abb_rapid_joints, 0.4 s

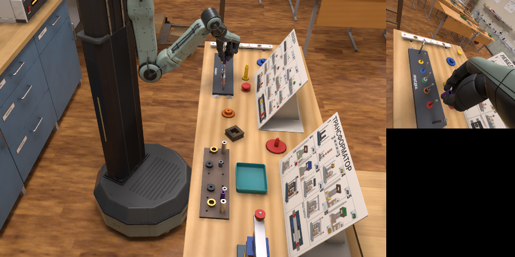R joints -32 -4 142 23 -106 -26, 329 262 160, 0 0 -100, 34 94 0, 5, tips 20 43 149, 30 70 150, 8 65 150, -14 52 67. Torso joints 676. Base. Camera 905 -1143 1053, -35 66 -66, 88 48 2
MoveAbsJ [-31.7,-4.0,142.0,23.1,-106.3,-25.6], vmax, fine, tool0;
g_MoveTo 4.6;
Set_thumb [19.8,43.5,148.6];
Set_index [30.5,69.7,149.7];
Set_middle [7.5,64.7,149.9];
Set_ring [-13.5,52.0,67.0];
Set_torso [675.5];
Set_base [0.0,0.0,0.0];

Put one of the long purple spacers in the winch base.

MoveAbsJ [-31.7,-3.1,142.8,23.3,-107.8,-24.9], vmax, fine, tool0;
g_MoveTo 0.0;
Set_thumb [19.9,50.9,146.5];
Set_index [29.4,64.8,148.9];
Set_middle [7.4,61.0,148.1];
Set_ring [-13.5,51.3,67.6];
Set_torso [632.8];
